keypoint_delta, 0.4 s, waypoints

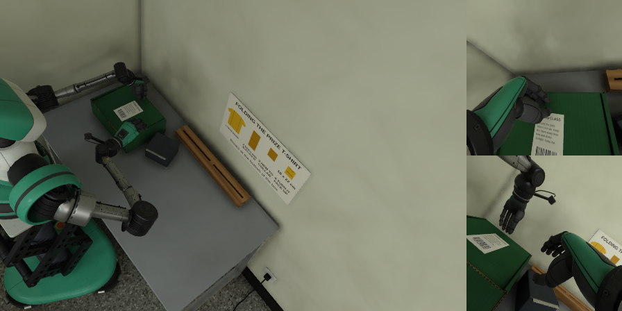R -163 1350 970, 36 74 57, 40 -67 62, 51, tips 15 12 125, 21 77 125, 4 79 126, -13 80 121, -27 83 109. L -165 1386 1182, 13 96 -24, -33 -18 -92, 7, tips 15 -36 125, 21 -58 126, 4 -58 126, -12 -58 121, -28 -60 109. Base. Camera 1534, 16 82 54, 98 -19 0

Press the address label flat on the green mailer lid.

R542490473493511485507499500t500496500i500509500m500507500r500506500l500506500 L489501469469506518482504522t500502500i500498500m501499499r500498500l500498500 B500500500
